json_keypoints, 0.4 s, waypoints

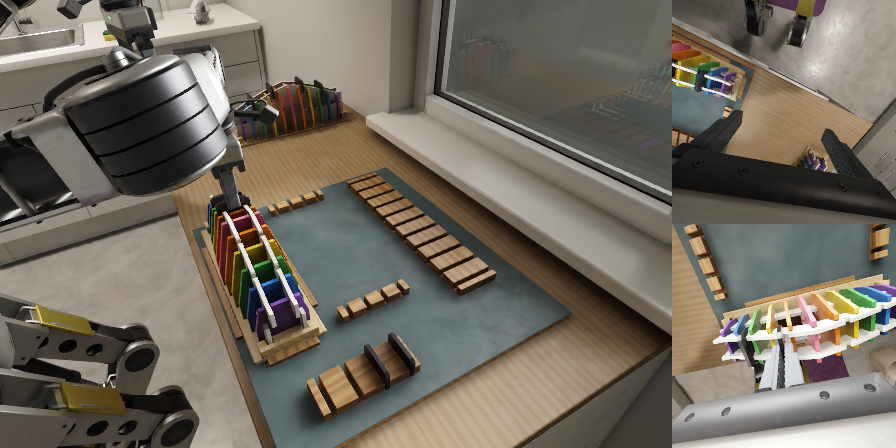R 389 -175 155, 1 0 -100, -22 -98 0, 5. L 391 104 294, 0 0 -100, 0 100 0, 110. Base. Camera 179 -729 528, 48 63 -61, 77 -64 -5
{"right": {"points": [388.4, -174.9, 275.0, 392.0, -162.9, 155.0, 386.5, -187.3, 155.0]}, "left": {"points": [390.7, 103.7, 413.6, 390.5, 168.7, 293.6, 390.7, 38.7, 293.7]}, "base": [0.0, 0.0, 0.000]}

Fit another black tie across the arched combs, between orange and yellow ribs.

{"right": {"points": [388.3, -174.7, 269.4, 393.0, -157.3, 149.4, 385.1, -192.5, 149.5]}, "left": {"points": [390.7, 103.6, 413.6, 390.5, 168.6, 293.6, 390.7, 38.6, 293.7]}, "base": [0.0, -0.1, 0.000]}
